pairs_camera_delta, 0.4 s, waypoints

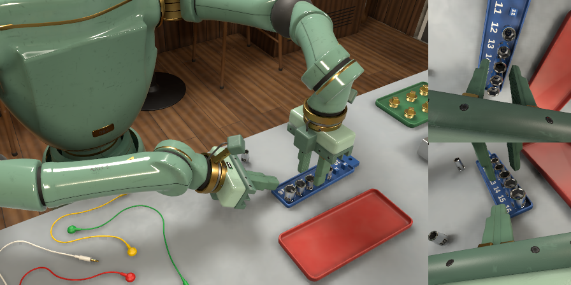R 106 76 758, 85 17 50, 31 61 -73, 0. L 182 55 750, 1 76 64, 55 53 -64, 31. Camera 575, 0 -76 -65

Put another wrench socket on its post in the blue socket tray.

R: position x=+0 y=+3 z=+2 rotation rx=+0.0 ry=-0.4 rz=+0.5 | L: position x=+33 y=-77 z=+26 rotation rx=+0.3 ry=-6.2 rz=-5.5
